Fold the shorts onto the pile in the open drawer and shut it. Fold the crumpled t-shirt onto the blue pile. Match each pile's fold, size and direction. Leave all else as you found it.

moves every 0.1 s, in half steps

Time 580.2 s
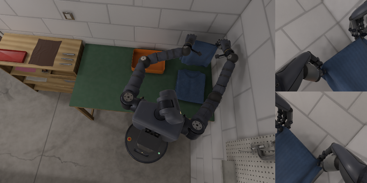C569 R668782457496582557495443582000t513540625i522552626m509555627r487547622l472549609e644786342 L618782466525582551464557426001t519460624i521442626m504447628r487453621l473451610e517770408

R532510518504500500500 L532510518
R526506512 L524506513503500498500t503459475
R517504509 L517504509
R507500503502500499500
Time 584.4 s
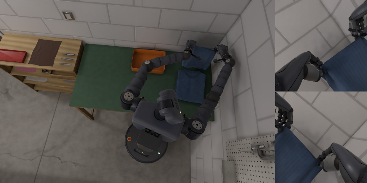C569 R672802456496584554495446584000t513540625i522552626m509555627r487547622l472549609e641789342 L622802466524584549463554424001t519460624i521442626m504447628r487453621l473451610e523778404

R495524473497500499500 L493524474497500502500
R493526474496500500500 L493526474497500502500
R492522472496500500500 L494524471497500502500e489508502
R492522472 L494522471
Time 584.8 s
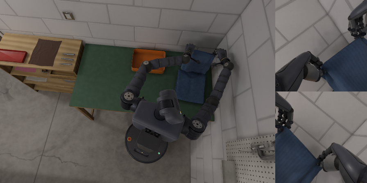C569 R670808450497586552495448585000t513540625i522552626m509555627r487547622l472549609e643797336 L621808460523586547462552423001t519460624i521442626m504447628r487453621l473451610e521781405

R494520471497498499500 L493518474497500499500
R496516474497498499500 L494516475496500500500
R496510481497500499500 L496510481
R497506488 L496506486498500501500
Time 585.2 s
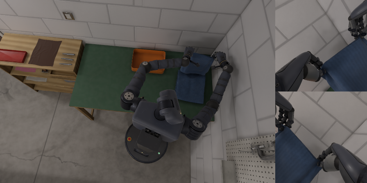C569 R670811446497586550494450586000t513540625i522552626m509555627r487547622l472549609e644802331 L620811456523586545462550422001t519460624i521442626m504447628r487453621l473451610e519784405

hold
R499500498
hold
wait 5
R499502494 L499502494
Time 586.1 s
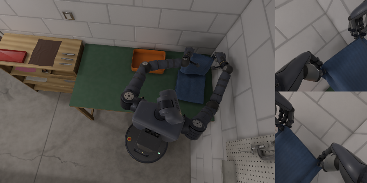C569 R670811445497587550494450586000t513540625i522552626m509555627r487547622l472549609e644803331 L620811455522587545462550422001t519460624i521442626m504447628r487453621l473451610e519784405

R496504486 L496506486
R496510477498500501500 L494512478
R495514473 L493514474498498501500
R495516468497500499500 L492516467
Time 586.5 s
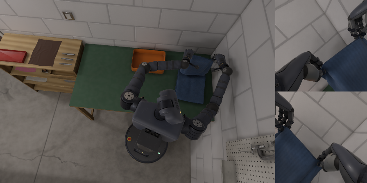C569 R669813441497587549495451587000t513540625i522552626m509555627r487547622l472549609e645807326 L619814451522587544462549422001t519460624i521442626m504447628r487453621l473451610e518786404

R493518465 L493520462499500503500
R492520460498498501500 L492522463e493510500
R492520460498498501500 L492520463498500501500e493508500
R491522461497500499500 L491520461e495512499
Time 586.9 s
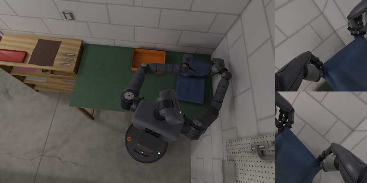C569 R667818432496588548494452587000t513540625i522552626m509555627r487547622l472549609e646812318 L617818442521587544461548422001t519460624i521442626m504447628r487453621l473451610e516789404

R492522463497500499500 L492522460496500500500
R492522463 L492522463
R493524465498500501500e506514459 L493522465498498501500
R493526465 L493526465
